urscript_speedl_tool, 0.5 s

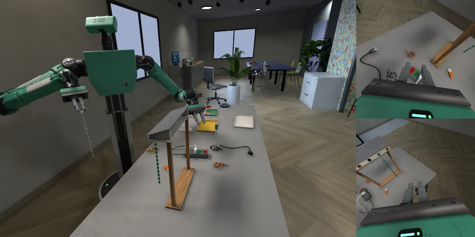R -465 235 810, 48 62 -62, -79 0 -61, 13. L 122 427 1056, 27 67 -69, -93 0 -36, 32. Base. Camera 1433, -2 35 94, 100 5 0

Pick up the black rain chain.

speedl(in_tool([0.000, 0.000, 0.000, 0.00, 0.00, 0.00]), a=5) # right
rq_move(239) # right
speedl(in_tool([-0.116, -0.175, 0.124, 0.08, -0.05, -0.10]), a=5) # left
rq_move(182) # left
set_base([0.000, 0.000, 0.000])
